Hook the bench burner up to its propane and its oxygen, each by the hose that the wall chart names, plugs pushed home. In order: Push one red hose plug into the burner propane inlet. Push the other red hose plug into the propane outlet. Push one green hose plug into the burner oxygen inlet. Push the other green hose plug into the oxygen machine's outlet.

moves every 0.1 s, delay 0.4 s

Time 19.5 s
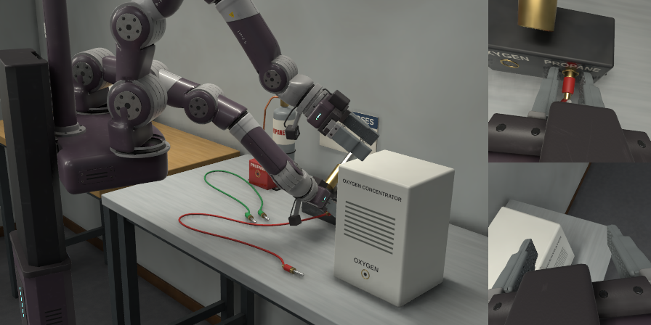C518 R562594555578557474468500405094e473509582 L561671661558563552566501425030e475594648

L483492465502526498500
L481500461501530499500
L479503458501532499500
L479503458500533499500
L478502457499533500500
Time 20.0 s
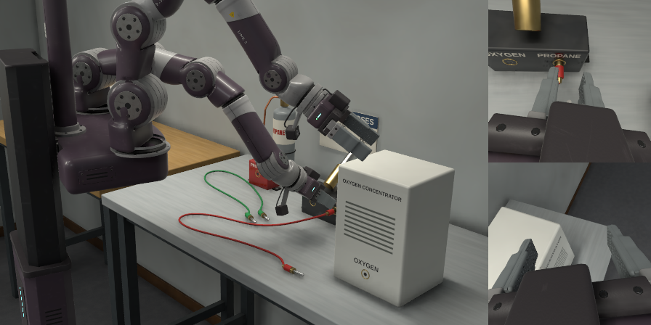C518 R562594555577557474468500405094e473509582 L557662652566561543554501416030e474576644

L477502457499533500500
L475503457498533501500
L474504458498533501500
L474506460498533501500
L474508462498533502500
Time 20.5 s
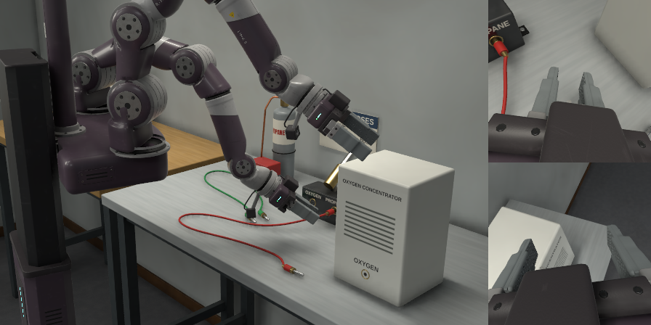C518 R562594555577557474468500405094e473509582 L546663630581559500497503400030e469568643

L474511466499532502500
L477512472499528502500
L483509480499521501500
L489506488499514500500
L495502495
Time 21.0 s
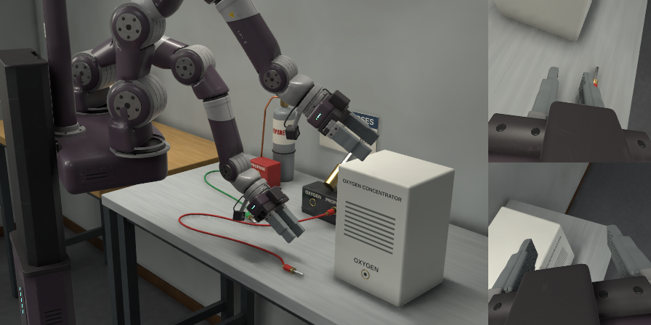C518 R562594555577557474468500405094e473509582 L532667606562560449436501423030e468569646

L498499499500502500500
hold
hold
hold
hold
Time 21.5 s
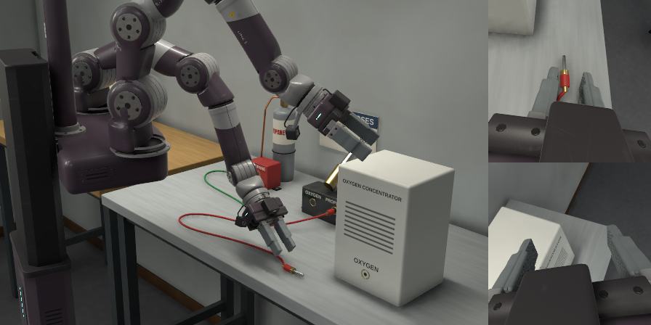C518 R562594555577557474468500405094e473509582 L526671598545561434417500444030e471574647

L499499500
L499499499
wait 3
L501506500499494500500
L503512499499489500500
L502514499500489499500
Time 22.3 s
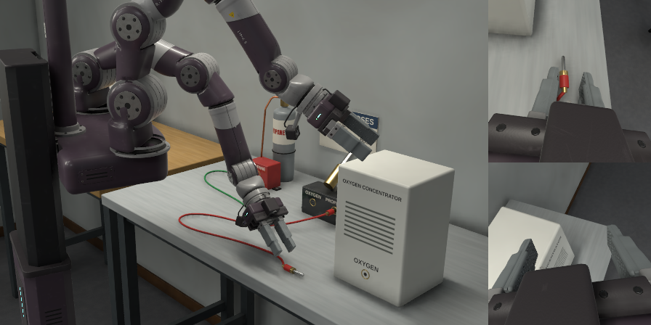C518 R562594555577557474468500405094e473509582 L526671597544561434417500444030e471574647

L501513499500490499500
L502512499
L501510498500498500500
L500507499
L499502500500500499470
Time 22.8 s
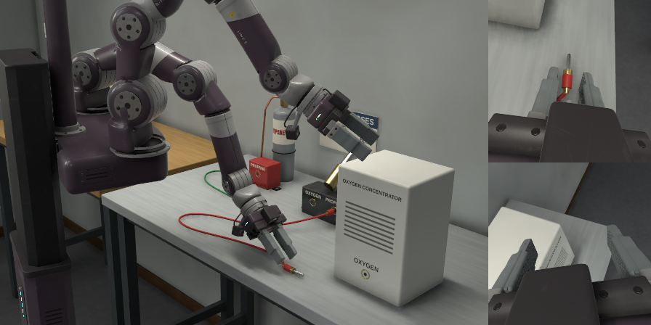C518 R562594555577557474468500405094e473509582 L527677597553560440425500433030e469579644

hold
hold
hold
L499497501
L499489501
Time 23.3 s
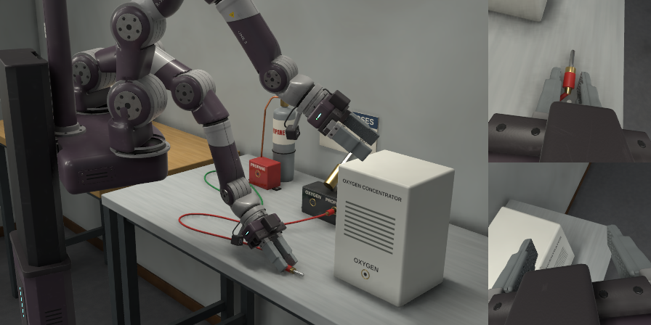C518 R562594555577557474468500405094e473509582 L528681596555560442428500431015e468584642

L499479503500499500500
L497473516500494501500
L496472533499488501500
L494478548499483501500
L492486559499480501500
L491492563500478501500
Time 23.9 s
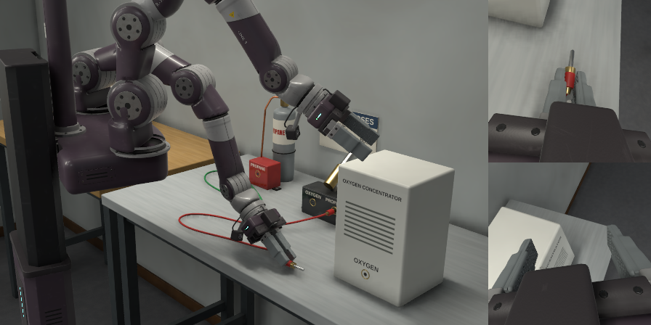C518 R562594555577557474468500405094e473509582 L528678596556560442428500431014e468579643

L491495564500477501500
L490496565500476501500
L489496564501476500500
L488496565502476500500
L487497565501476500500
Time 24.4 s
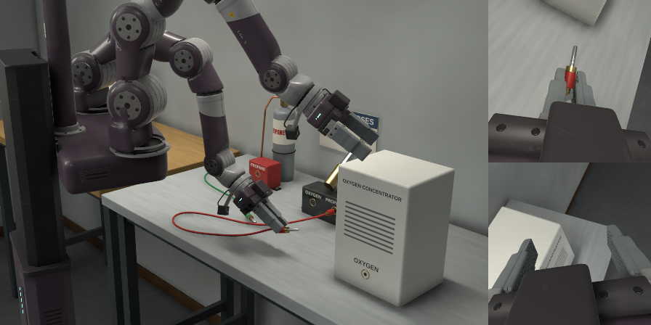C518 R562594555578557474468500405094e473509582 L524666623569560461453497412014e467565651

L486497565501476500500
L486496565502476500500
L486497565502476500500
L486496564502476500500
L484496565502476500500
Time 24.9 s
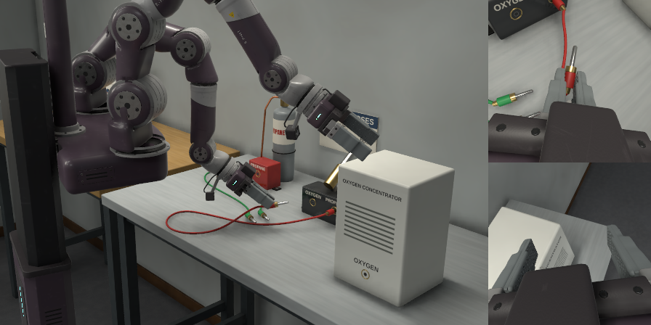C518 R562594555578557474468500405094e473509581 L519664658579561494495496400014e466560663

L483496563502477499500
L484496560502478499500
L485497556502479500500
L488497543501484500500
L491497530501489500500
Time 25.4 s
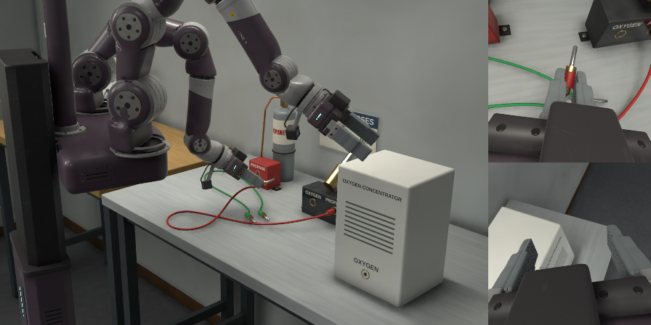C518 R562594555577557474468500405094e473509581 L512663689575562526534498406014e465558676

L494498515501494500500
L497499504
hold
hold
L496507505497500504500
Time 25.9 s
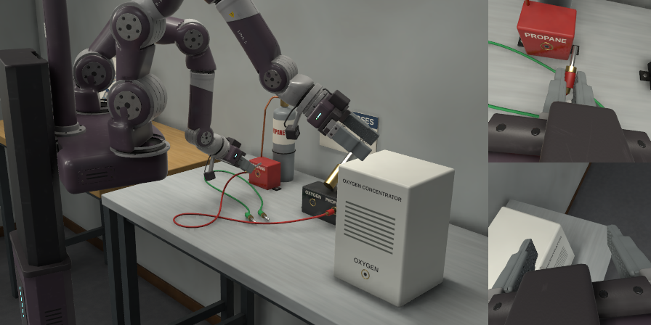C518 R562594555578557474468500405094e473509581 L505661719561560552565500424014e464558687

L494514510493499508500
L493516512490498510500
L492516511489499511500
L492514510491499511500
L493512508493499509500
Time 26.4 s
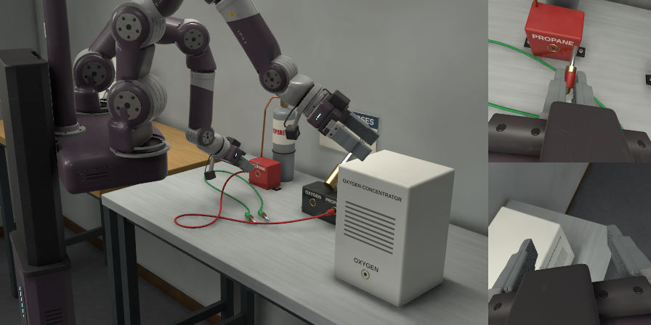C518 R562594555577557474468500405094e473509581 L504663721558562552567500425014e464558689

L495507504495500504500
L498501502498500501500
hold
hold
hold
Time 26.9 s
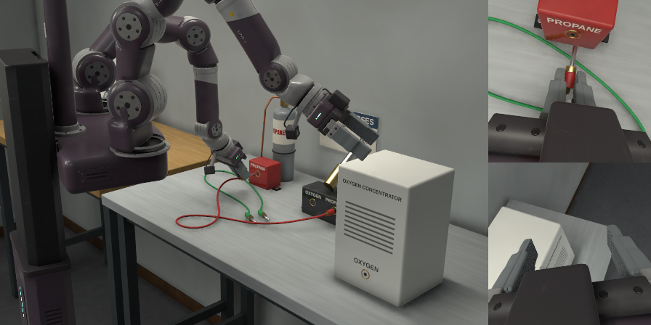C518 R562594555578557474468500405094e473509581 L501671726543580541568501427014e463557698

L500499502
L502499503
L502499504
L502500504
L503499503
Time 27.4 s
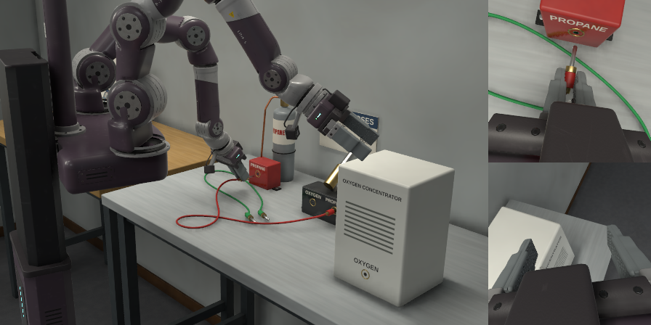C518 R562594555577557474468500405094e473509581 L500672727542581540568500427014e463557698

L503499503
L503499504
L503499504
L503499503
L503499503
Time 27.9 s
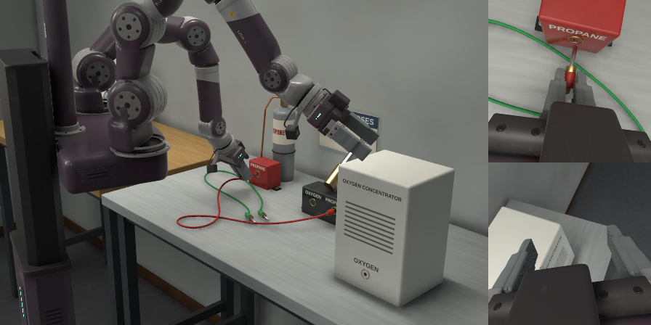C518 R562594555577557474468500405094e473509581 L502672729542581540568500427014e463558699

L503499504
L503499503
hold
hold
L500499501
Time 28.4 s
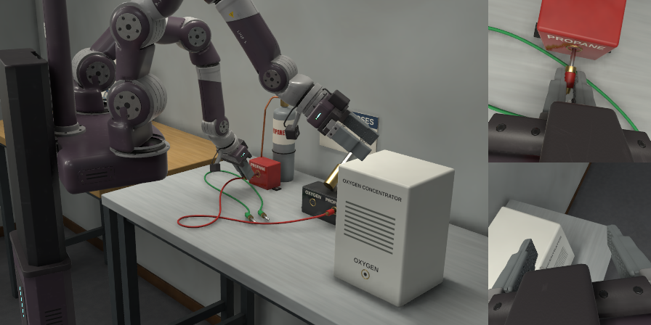C518 R562594555578557474468500405094e473509581 L505672731542581540568500427014e464558700

L503499504
L507499507
L510498509
L512498511
L513497512
L516497514
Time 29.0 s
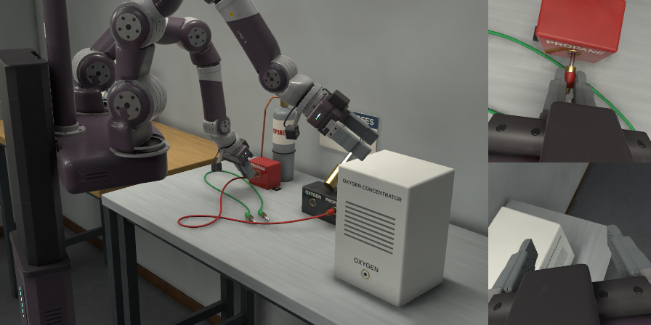C518 R562594555578557474468500405094e473509581 L505672732542581540568500427014e464558701

L520496516502500497500
L522495518
L519495515
hold
L514495511503500496500
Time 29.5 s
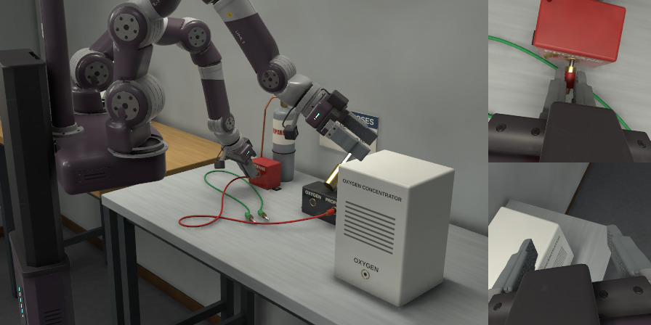C518 R561593555578557474468500405094e473509581 L507672733540583538568501427014e464559703

hold
hold
L509496507502500497500
L505497504501500499500
L501498501500500500500
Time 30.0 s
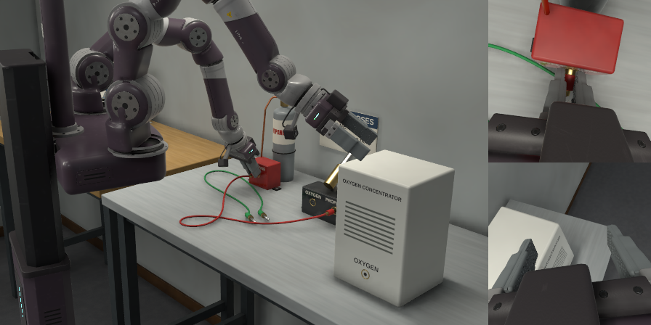C518 R561593555578557474468500405094e473509581 L510672736539584537568501427014e465559704

L498499499500500500500
hold
L498499499
hold
hold
L498499499500500500516
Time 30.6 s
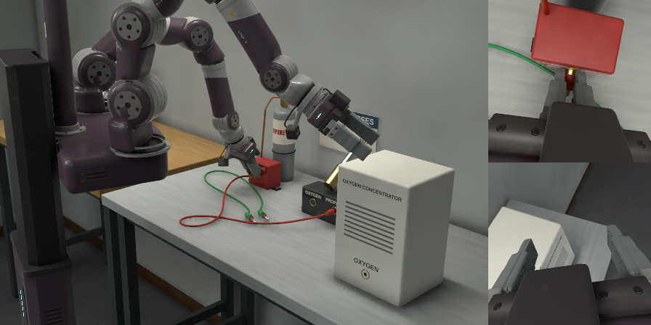C518 R562594556577557473468500405094e473509582 L510672736538585537568501427014e465558703

hold
L498499499
hold
L499498500
L497490499
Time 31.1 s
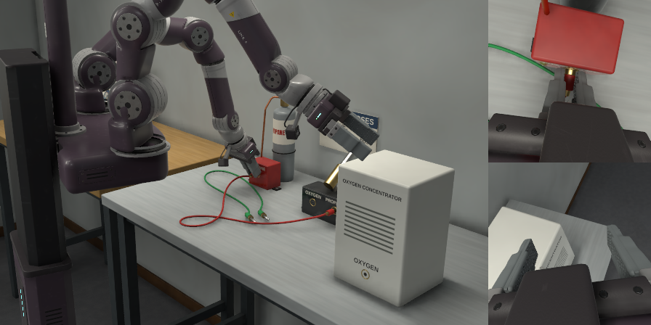C518 R562594556577557474468500405094e473509581 L509672735538585537568501427029e465558703

L496482496500501500500
L498480489501508499500
L502484483503516497500
L506492480504521496500
L509498478504525495500
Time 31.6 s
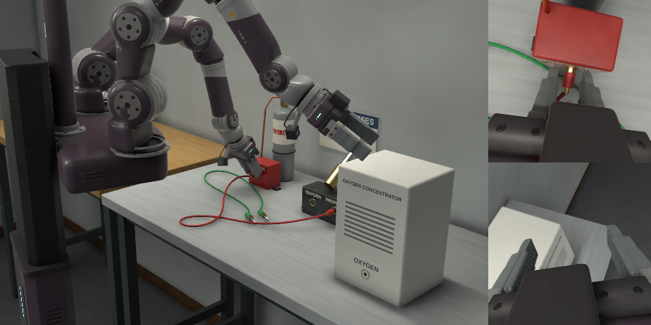C518 R562594555577557474468500405094e473509581 L509671735538585537568501427030e464556703

L510500475502528494500
L509500472501529493500
L507500469500531493500
L505500468499532493500
L504500467498532493500
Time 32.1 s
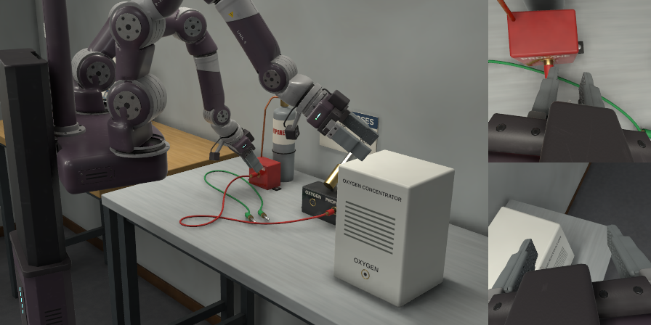C518 R562594555578557474468500405094e473509581 L511664726553580528542504409030e460552701

L502501467497532493500
L500503467496532494500
L499503467495533494500
L497505467495532495500
L494508468495532496500
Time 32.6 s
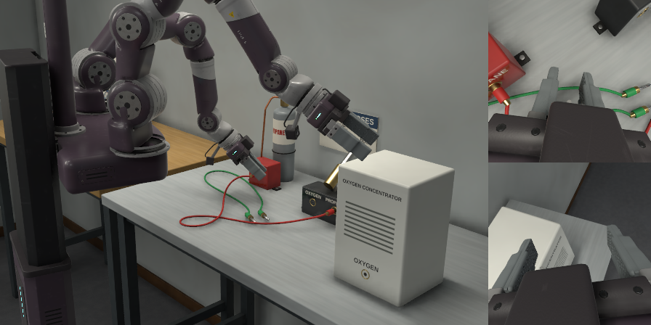C518 R562594555578557474468500405094e473509581 L515664709568572492486503401030e459556705

L492510470496531497500
L491511474496529498500
L493509480497523498500
L495507486498515499500
L496503493499508500500
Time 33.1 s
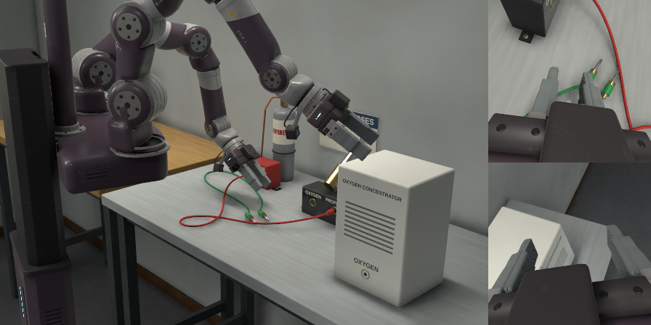C518 R562594555578557474468500405094e473509581 L515667692559565452436501423030e463565710

hold
hold
hold
L501508499500500499500
L503515498500501499500
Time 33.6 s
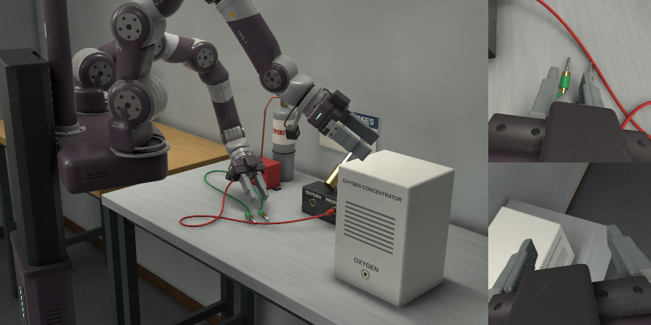C518 R562594555577557474468500405094e473509581 L512672681534561428410499457030e467574710

L502515498499502499500
L501512498
L500511498
L500509498
L500505498
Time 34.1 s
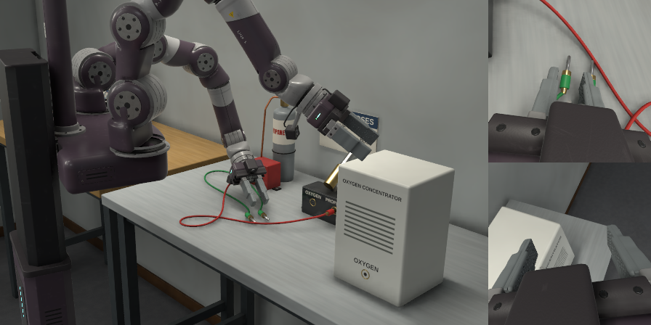C518 R562594555577557474468500405094e473509581 L513676681533561428409500458030e468578709

L500502499501500500470
hold
hold
hold
L498497501
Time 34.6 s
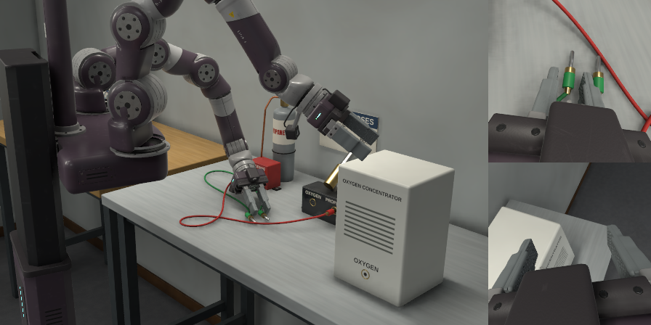C518 R562594555577557474468500405094e473509581 L513681679533560427409500459030e468584709

L498488501
L500479500499498500500
L506476497499490499500
L510479495500481499500
L513486495500474500500
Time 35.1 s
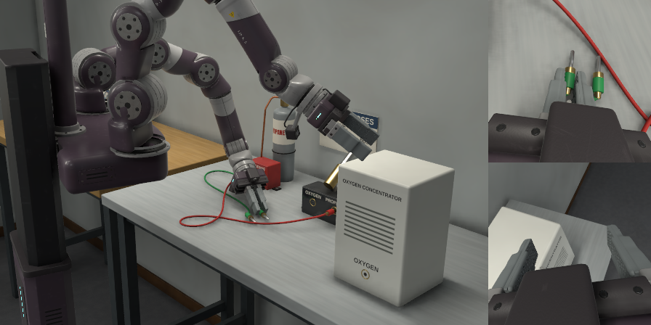C518 R562594555577557474468500405094e473509581 L514681679533560427409500459014e468584708

L514493495499470500500
L514497496500469500500
L513497498501468501500
L512496499501469501500
L511495499502469500500
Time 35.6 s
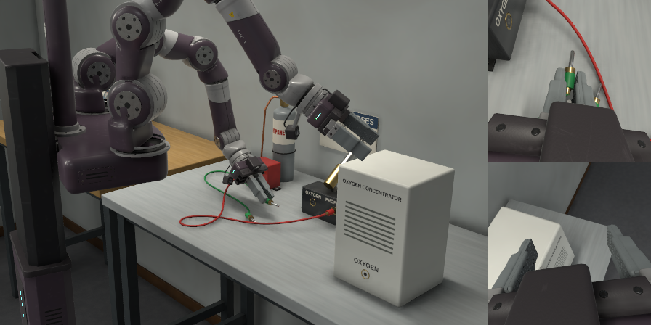C518 R562594555577557473468500405094e473509581 L519671677555560441426500432014e468571705

L509495499502469500500
L508495499502469500500
L508495499502469499500
L507495500502469499500
L506495499501470500500
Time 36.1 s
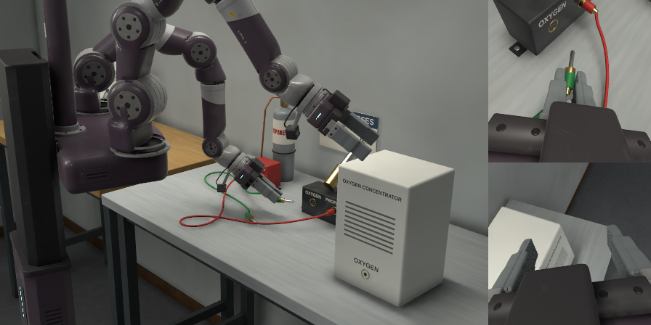C518 R562594555577557473468500405094e473509581 L526669676577561482477500403014e469566687

L505495498501470500500
L504495498501472499500
L502496498500474499500
L501497498500480499500
L501498498500486499500
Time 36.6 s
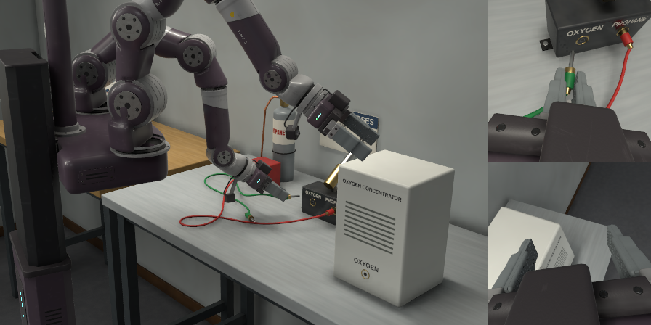C518 R562594555577557474468500405094e473509581 L530667675575561528534501406014e469565664

L500498499500492500500
hold
hold
hold
L502502497
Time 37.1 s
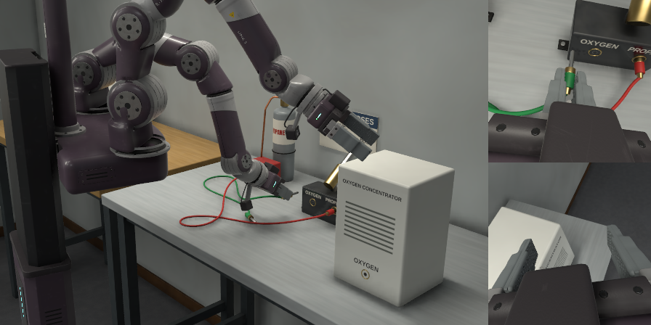C518 R562594555577557474468500405094e473509582 L531666674560560553566501425014e471567651

L508507492499500499500
L513510488
L515511486
L514510489
L512506496
L510501503
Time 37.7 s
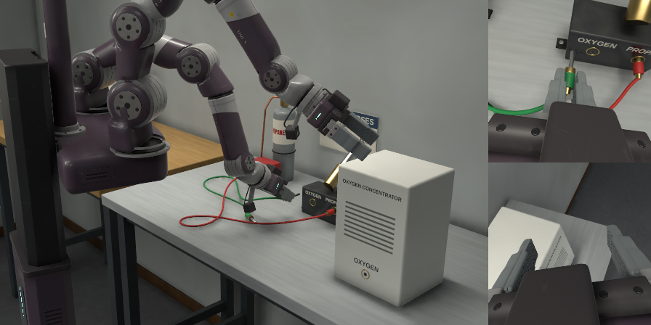C518 R562594555577557474468500405094e473509582 L533667672559560554567500426014e471570650

L508499507500500499500
L508499509
L508499509
L509499508
L509499508
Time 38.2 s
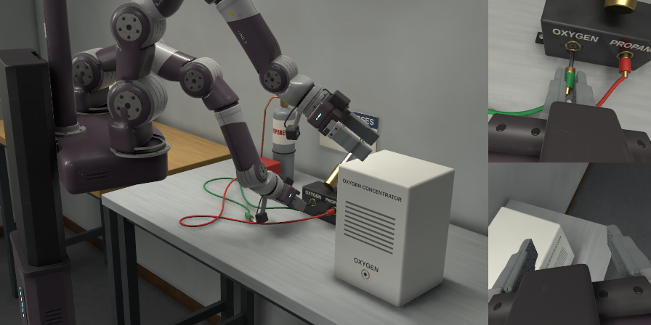C518 R562594555577557474468500405094e473509582 L541672668559560553567500426014e473577648

L512498511
L514499513500500499500
L516499514
L519498516500499499500
L518498516
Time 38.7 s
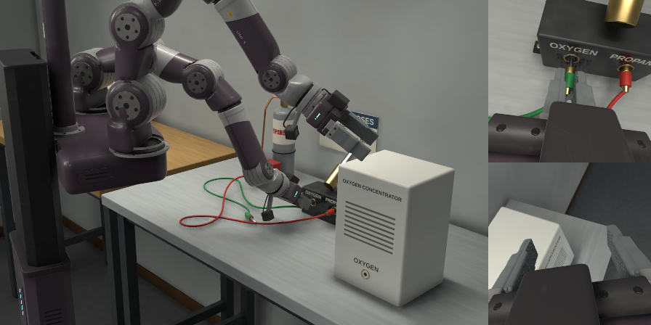C518 R561594555578557474468500405094e473509581 L545672672559560554567500426014e474579651

L515499513
hold
hold
L506498506501500498500
L503498503501500499500
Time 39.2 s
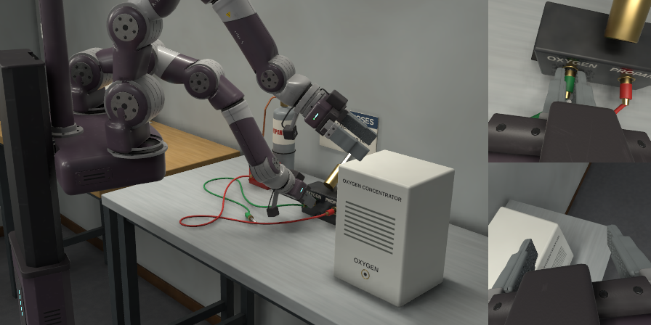C518 R561593554578557474468500405094e473509581 L548672675557563553567501426014e476580655

L500498501
L498498499500500500500
L497498499
hold
hold
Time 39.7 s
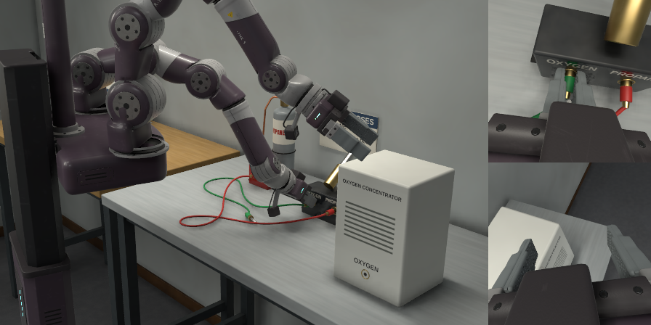C518 R562594555578557474468500405094e473509582 L548672675557563553567501426014e476579654

L497498499500500499516
hold
hold
hold
L498494500
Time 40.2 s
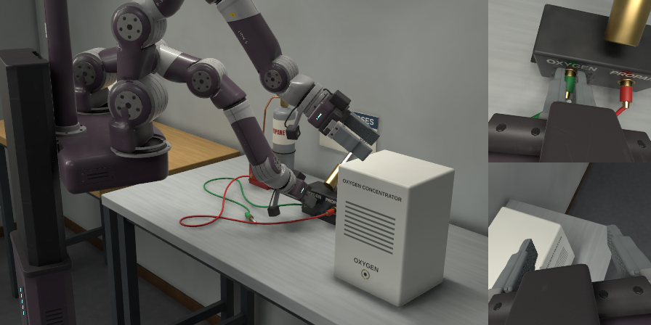C518 R562594555577557474468500405094e473509582 L548672675557563553567501426014e476579654

L497485499
L494479498500504500500
L489479498501510500500
L486484500502516500500
L485494502502521500500
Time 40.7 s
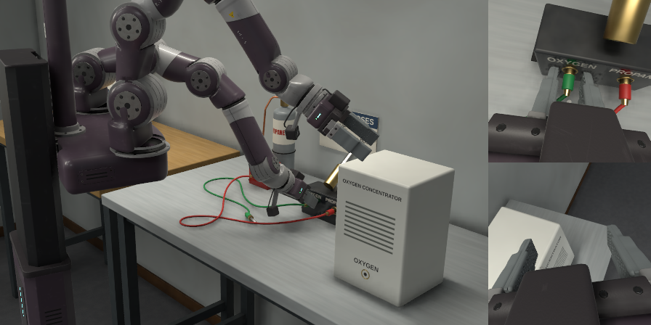C518 R562594555577557474468500405094e473509581 L548671674558563552567500426030e475578654

L484501502501524500500
L484503502501525500500
L483503501500526500500
L482502500499526500500
L480501500499527500500
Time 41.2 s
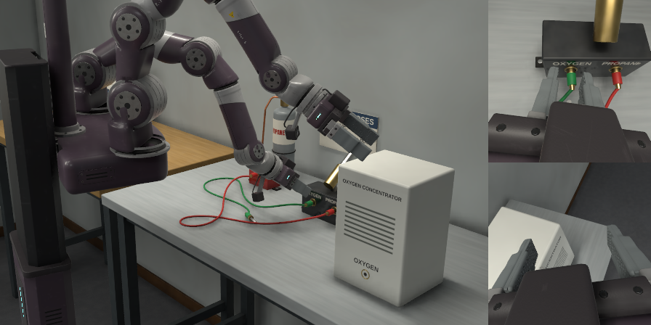C518 R562594555578557474468500405094e473509581 L542662674568562540548503412030e472565657

L479501500499528499500
L478501500498528499500
L477501501498529500500
L476501501498529500500
L474500501497530499500
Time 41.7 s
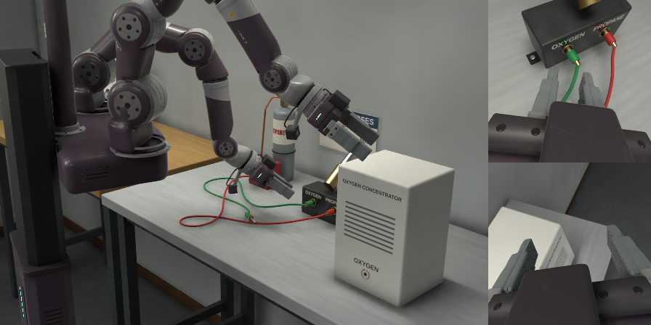C518 R562594555578557474468500405094e473509581 L532664674579562504502504400030e468562673

L473502502497530499500
L472506503498531499500
L473508503498530500500
L474509503499528500500
L478510504500524499500
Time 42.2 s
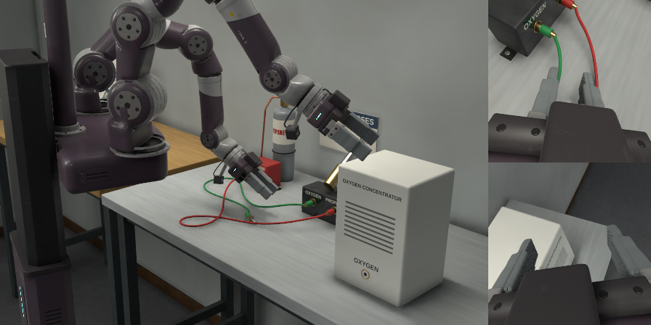C518 R562594555578557474468500405094e473509581 L519665675569561461450501414030e465563694

L483508503500518500500
L489504502500511500500
L495501501500505500500
hold
hold
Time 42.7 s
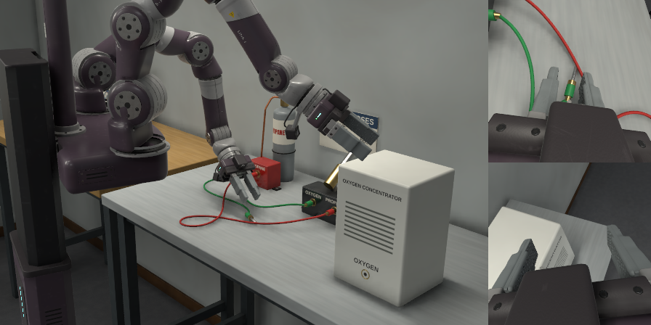C518 R562594555578557474468500405094e473509581 L505670676540560431413500451030e464570708

L501508499
L502516498500499499500
L501516497
L501513497
L501511498
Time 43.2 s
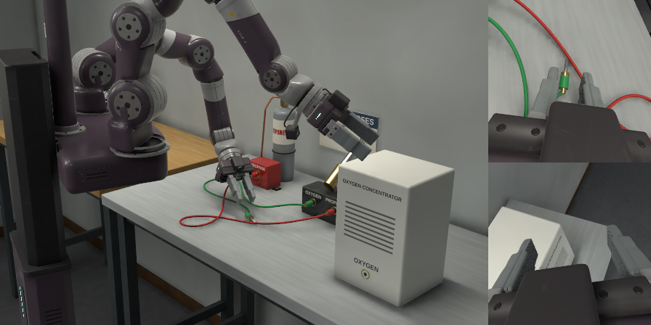C518 R562594555578557474468500405094e473509581 L503672677532560427408500460030e465571709

L500509498
L500506498
L499502500500500500470
hold
L499499500
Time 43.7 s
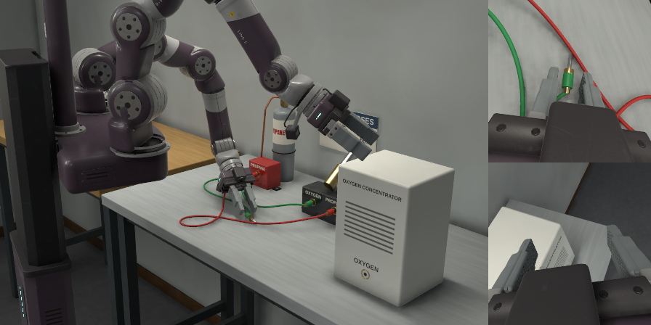C518 R562594555577557474468500405094e473509581 L504680676533560427409500459030e466580708

hold
L499498500
L499489500
L500480500500498500500
L504475498500491500500
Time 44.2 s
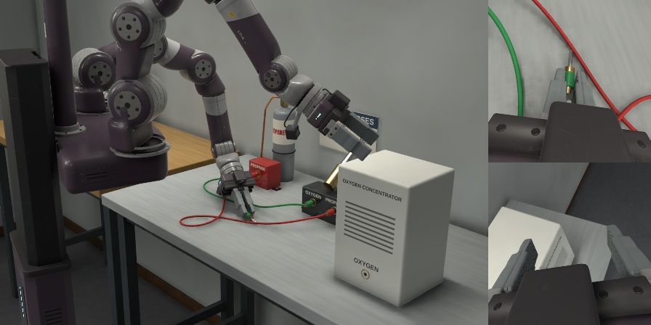C518 R562594555577557474468500405094e473509581 L504682675533560427409500459014e466581708

L508474496499484500500
L511479495499477500500
L513486495500472500500
L513489497501471499500
L512489499501471500500
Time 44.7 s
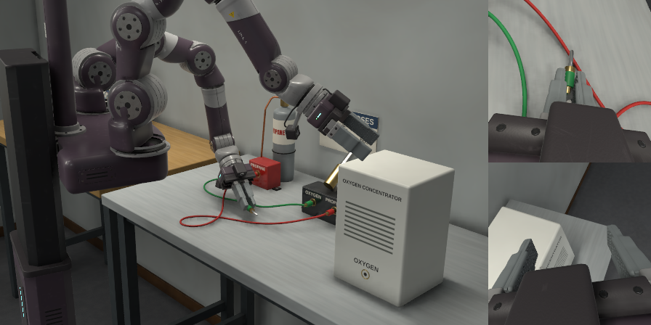C518 R562594555577557474468500405094e473509581 L505676675535560428410500456013e465574707

L511489500501471500500
L509491500501474500500
L506493501501480500500
L504494501501486499500
hold
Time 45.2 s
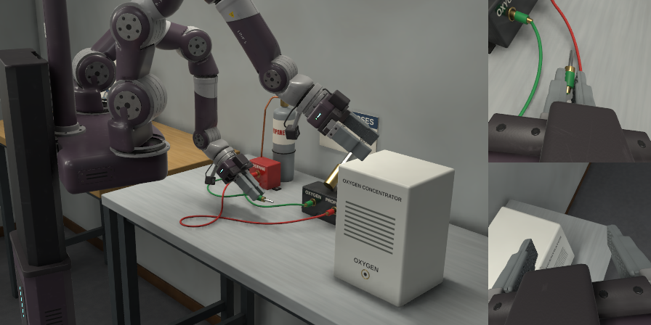C518 R562594555577557473468500405094e473509581 L512666672567560456446500416013e464563695

L500498501500498500500
hold
hold
hold
B499494497
